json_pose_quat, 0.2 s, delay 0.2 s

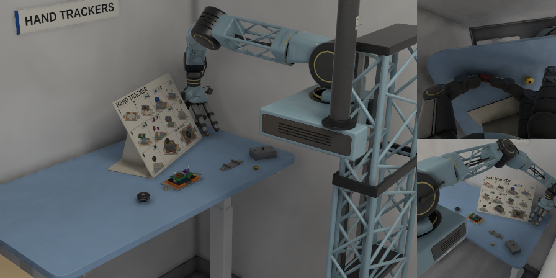R 863 -265 865, -4 7 -100, -98 21 5, 17, tips 0 -23 159, 30 121 160, 0 17 161, -30 119 161. Base. Camera -758 1565 1791, 60 -71 -38, -77 -64 0
{"arm": {"position": [0.863, -0.265, 0.865], "rotation": [0.006, -0.629, 0.777, 0.039], "gripper": 0.017, "thumb": [0.000, -0.023, 0.159], "index": [0.030, 0.121, 0.160], "middle": [0.000, 0.017, 0.161], "ring": [-0.030, 0.119, 0.161]}, "base": [0.000, 0.000, 0.000]}

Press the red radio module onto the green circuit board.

{"arm": {"position": [0.862, -0.265, 0.886], "gripper": 0.002, "thumb": [0.000, -0.007, 0.150], "index": [0.030, 0.107, 0.169], "middle": [0.000, -0.008, 0.145], "ring": [-0.030, 0.107, 0.170]}}
